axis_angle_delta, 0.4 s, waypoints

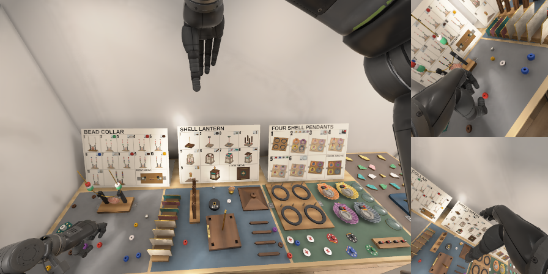R 436 -1 579, 0 0 -100, 100 0 0, 96, tips 15 -12 123, 21 106 124, 4 106 125, -13 107 122, -28 104 102. L 309 385 33, 0 -1 -100, -92 39 -1, 13, tips 17 -28 107, 17 -67 108, 6 -44 74, -10 -40 66, -22 -39 60. Base. Head -3 36. Camera 82 -3 675, 80 -4 -60, -5 -100 0

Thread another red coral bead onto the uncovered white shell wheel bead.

right position: 0.0 0.0 0.0; rotation: 0.31 0.95 0.03 0.1; thumb: 0.0 0.0 0.0
left position: 0.3 0.1 -3.9; rotation: 0.44 0.43 0.79 0.3; gripper: 1.3; thumb: 0.0 0.0 0.0; index: 0.0 0.0 0.0; middle: 0.0 0.0 0.0; ring: 0.0 0.0 0.0; little: 0.0 0.0 0.0
base: 0.0 0.0 0.0
